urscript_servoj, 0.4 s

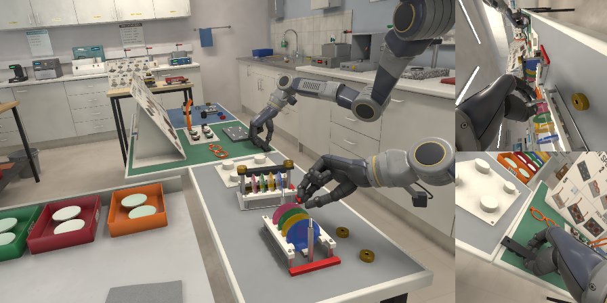R joints 93 40 -39 62 56 -75 -59, 336 -632 876, 0 0 -100, 100 -4 0, 15, tips 15 31 124, 23 61 125, 6 61 125, -10 42 56, -22 42 51. L joints 44 29 -110 103 -14 -31 -16, 430 -95 935, 82 -12 -56, 5 99 -14, 13, tips 15 -37 124, 24 -64 126, 6 -64 125, -10 -42 60, -21 -40 54. Torso joints 658. Base. Camera 712 428 1274, -21 -91 -35, -96 25 -8
servoj([1.6184, 0.7022, -0.6778, 1.0859, 0.9704, -1.3068, -1.0344]) # right
rq_move(216) # right
set_thumb([0.015, 0.031, 0.124]) # right
set_index([0.023, 0.061, 0.125]) # right
set_middle([0.006, 0.061, 0.125]) # right
set_ring([-0.010, 0.042, 0.056]) # right
set_little([-0.022, 0.042, 0.051]) # right
servoj([0.7643, 0.5057, -1.9132, 1.7932, -0.2505, -0.5463, -0.2754]) # left
rq_move(222) # left
set_thumb([0.015, -0.037, 0.124]) # left
set_index([0.024, -0.064, 0.126]) # left
set_middle([0.006, -0.064, 0.125]) # left
set_ring([-0.010, -0.042, 0.060]) # left
set_little([-0.021, -0.040, 0.054]) # left
set_torso([0.658])
set_base([0.000, 0.000, 0.0000])

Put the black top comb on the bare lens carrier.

servoj([1.4899, 0.6555, -0.4164, 1.1353, 0.8182, -1.4186, -1.0609]) # right
rq_move(254) # right
set_thumb([0.016, 0.049, 0.118]) # right
set_index([0.022, 0.052, 0.122]) # right
set_middle([0.006, 0.053, 0.121]) # right
set_ring([-0.010, 0.042, 0.057]) # right
servoj([0.7703, 0.5003, -1.9099, 1.8238, -0.2249, -0.5767, -0.2645]) # left
rq_move(223) # left
set_middle([0.006, -0.063, 0.125]) # left
set_ring([-0.011, -0.042, 0.060]) # left
set_little([-0.021, -0.040, 0.055]) # left
